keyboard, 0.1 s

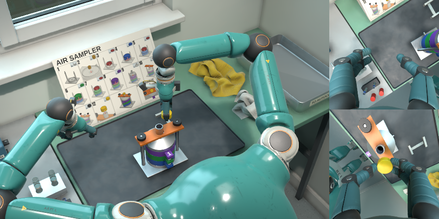R -9 987 999, 1 100 -1, -1 1 100, 26, tips 0 -22 145, 12 21 146, -12 22 146. L -294 1017 932, 4 90 43, 100 0 -8, 57, tips 0 38 146, 12 -36 147, -12 -36 147. Base. Camera 1222, -1 70 72, 100 1 0

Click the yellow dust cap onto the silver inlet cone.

R> a6 f1 s3 x15
